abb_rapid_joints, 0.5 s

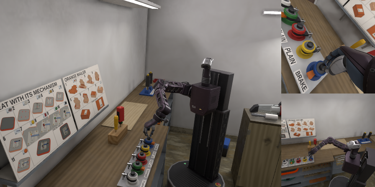R joints 107 6 -121 75 77 -71 102, 613 -11 98, 0 1 -100, 87 -49 -1, 7, tips 13 29 105, 20 49 105, 5 49 105, -8 34 55, -18 33 50. Torso joints 556. Base. Camera 1501 921 817, -62 -72 -32, -77 64 4
MoveAbsJ [106.9,6.3,-121.2,74.7,76.5,-71.2,102.3], vmax, fine, tool0;
g_MoveTo 6.9;
Set_thumb [12.6,29.2,104.6];
Set_index [20.3,48.6,105.4];
Set_middle [5.0,48.9,105.4];
Set_ring [-8.3,34.0,55.3];
Set_little [-17.7,32.9,50.1];
Set_torso [556.4];
Set_base [0.0,0.0,0.0];

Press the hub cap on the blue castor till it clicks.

MoveAbsJ [106.8,5.8,-122.6,74.5,76.8,-70.0,103.0], vmax, fine, tool0;
g_MoveTo 0.0;
Set_thumb [13.2,40.1,102.7];
Set_index [19.0,40.2,104.3];
Set_middle [5.0,40.9,104.1];
Set_ring [-8.3,34.0,54.3];
Set_little [-17.5,33.1,49.5];
Set_torso [558.5];
